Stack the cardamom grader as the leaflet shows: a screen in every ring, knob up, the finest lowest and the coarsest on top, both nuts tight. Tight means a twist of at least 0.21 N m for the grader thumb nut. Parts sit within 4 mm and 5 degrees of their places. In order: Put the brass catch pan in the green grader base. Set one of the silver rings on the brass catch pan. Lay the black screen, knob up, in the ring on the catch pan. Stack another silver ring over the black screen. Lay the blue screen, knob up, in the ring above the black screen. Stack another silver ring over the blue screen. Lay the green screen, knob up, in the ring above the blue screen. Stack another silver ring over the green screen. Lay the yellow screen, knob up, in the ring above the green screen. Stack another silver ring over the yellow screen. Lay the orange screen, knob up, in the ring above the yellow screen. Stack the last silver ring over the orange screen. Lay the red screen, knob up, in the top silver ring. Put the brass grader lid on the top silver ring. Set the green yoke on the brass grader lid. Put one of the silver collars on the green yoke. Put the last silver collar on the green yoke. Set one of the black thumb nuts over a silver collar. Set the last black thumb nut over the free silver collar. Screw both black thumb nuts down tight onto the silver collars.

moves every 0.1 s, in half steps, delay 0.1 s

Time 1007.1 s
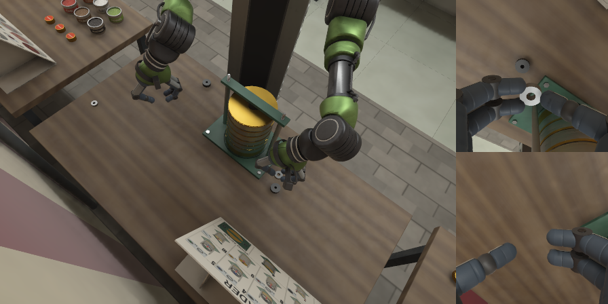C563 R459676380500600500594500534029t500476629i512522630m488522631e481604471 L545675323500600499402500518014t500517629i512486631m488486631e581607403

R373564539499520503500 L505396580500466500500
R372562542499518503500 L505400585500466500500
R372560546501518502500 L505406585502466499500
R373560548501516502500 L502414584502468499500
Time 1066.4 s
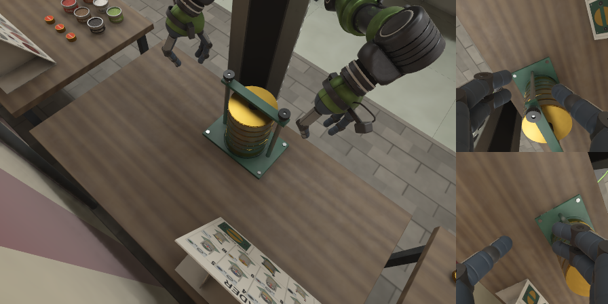C563 R484643390500600500592500539043t500470645i512530646m488530647e467601475 L558631329499600500405499468043t500530645i512470646m488470647e583606415

hold
hold
hold
hold
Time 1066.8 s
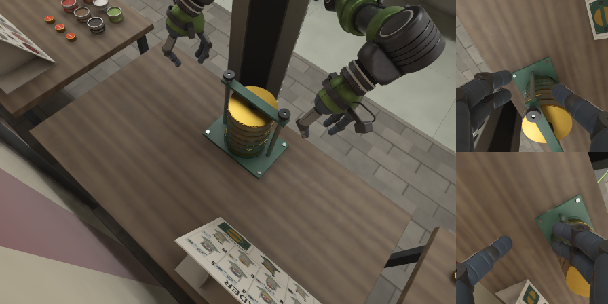C563 R484643390500600500592500539043t500470645i512530646m488530647e467601475 L558631329499600500405499468043t500530645i512470646m488470647e583606415

done
